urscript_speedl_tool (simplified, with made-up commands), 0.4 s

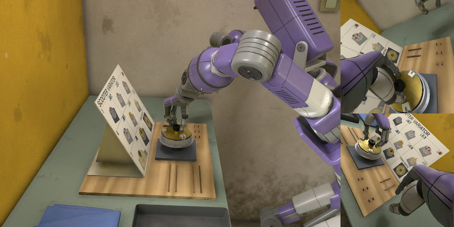R 124 508 1380, -1 100 0, -88 -1 -48, 14, tips 15 26 125, 15 67 125, 6 43 75, -10 40 66. L 37 541 1133, 0 100 0, 56 0 -83, 37, tips 15 -21 124, 24 -73 125, 7 -73 125, -10 -40 66. Base. Camera 657, 1 40 92, 100 -2 0

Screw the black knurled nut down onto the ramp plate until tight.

right: speedl(in_tool([0.000, 0.000, 0.000, 0.00, 0.00, 0.00]), a=5)
right: rq_move(218)
right: set_thumb([0.000, 0.000, 0.000])
right: set_index([0.000, 0.000, 0.000])
right: set_middle([0.000, 0.000, 0.000])
right: set_ring([0.000, 0.000, 0.000])
left: speedl(in_tool([-0.002, -0.001, 0.002, 0.00, 0.00, -1.19]), a=5)
left: rq_move(155)
left: set_thumb([0.000, 0.000, 0.000])
left: set_index([0.000, 0.000, 0.000])
left: set_middle([0.000, 0.000, 0.000])
left: set_ring([0.000, 0.000, 0.000])
set_base([0.000, 0.000, 0.000])
